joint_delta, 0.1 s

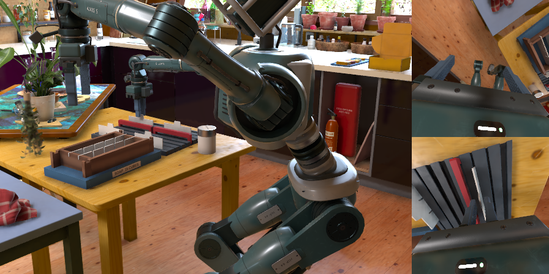R joints 84 67 -85 46 -91 87 14, 462 -632 75, 0 0 -100, -57 -82 0, 18. L joints 133 33 -114 81 124 -97 43, 482 196 330, 0 0 -100, 0 -100 0, 110. Torso joints 170. Base. Camera 184 1298 564, 0 -96 -29, -100 0 0

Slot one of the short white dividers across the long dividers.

R484498500497506484499500 B500500500
